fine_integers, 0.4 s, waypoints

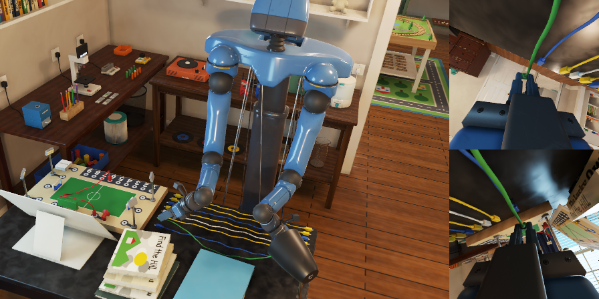R 562 -288 74, 5 -74 -67, 97 -12 22, 12. L 580 282 75, 10 74 -66, -97 -6 -22, 12. Base. Camera 1805 249 1306, -81 -20 -55, -28 96 8
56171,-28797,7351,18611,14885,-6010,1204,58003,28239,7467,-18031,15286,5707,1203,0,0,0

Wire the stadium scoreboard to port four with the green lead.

51567,-27215,12267,21302,12806,-1719,0,52521,26962,12407,-21007,13013,1679,23,7,18,2
